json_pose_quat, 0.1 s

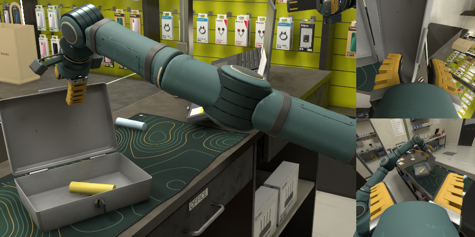R 398 -127 372, 49 87 -11, 87 -50 -5, 87. L 798 293 226, 58 -29 -76, 68 -34 65, 51. Camera 47 1029 504, 50 -80 -33, -85 -52 -2
{"right": {"position": [0.398, -0.127, 0.372], "rotation": [0.350, -0.654, -0.360, -0.566], "gripper": 0.087}, "left": {"position": [0.798, 0.293, 0.226], "rotation": [0.293, 0.798, 0.495, 0.180], "gripper": 0.051}}

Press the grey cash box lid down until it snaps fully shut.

{"left": {"position": [0.807, 0.289, 0.209], "gripper": 0.049}}
